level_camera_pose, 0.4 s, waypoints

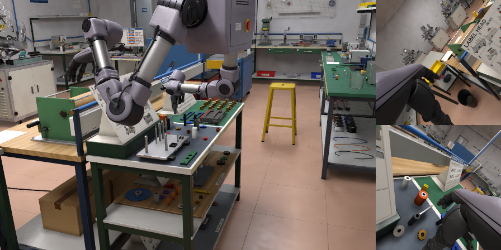R -83 499 1892, 0 100 4, -6 -4 100, 94, tips 15 -8 124, 25 101 126, 5 102 125, -11 40 67, -27 37 60. L -385 228 1288, -19 98 -8, 82 12 -56, 96, tips 15 12 123, 26 -105 124, 5 -106 125, -16 -106 122, -40 -102 103. Base. Camera 1424, -1 30 95, 100 2 0
R479625723500600504494496600094t500500500i500500500m500500500r500500500l500500500 L404557572481598492582512444096t500500500i500500500m500500500r500500500l500500500 B500500500

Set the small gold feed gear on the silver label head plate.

R481639723499600504483496598063t500517500i498483500m500482500r500499501l500499501
